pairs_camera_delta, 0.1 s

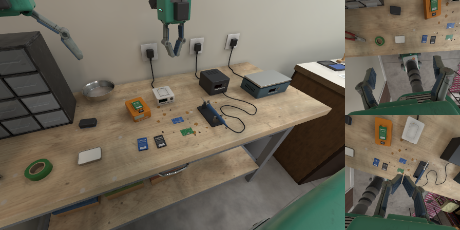R 4 -188 457, 1 75 66, 88 -32 35, 3. L -246 -92 280, 0 74 67, 88 -32 36, 116. Camera 434, 0 -74 -67

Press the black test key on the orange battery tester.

R: position x=-45 y=+22 z=+17 rotation rx=+0.1 ry=-0.2 rz=+0.3 grip=-3 | L: position x=+0 y=+0 z=+0 rotation rx=+0.1 ry=+0.0 rz=+0.0
